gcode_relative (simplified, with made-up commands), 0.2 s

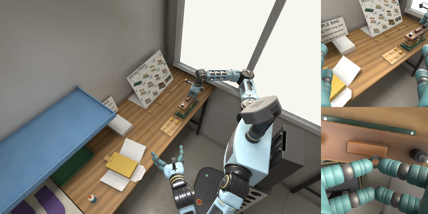R 441 -378 154, 15 -5 -99, -8 -100 4, 5, tips 19 -9 109, 19 11 110, -19 6 108, -19 -6 108. L 394 238 404, 58 -75 -32, -79 -61 -1, 112, tips 19 66 131, 19 -66 131, -19 -66 131, -19 66 131. Base. Camera 260 596 1231, 26 -56 -78, -92 -40 -1

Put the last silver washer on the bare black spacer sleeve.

T1 G91 G1 X-8.0 Y-37.2 Z-0.9 A1.8 B4.2 C0.1 S0.0
T2 G91 G1 X0.3 Y-0.3 Z0.0
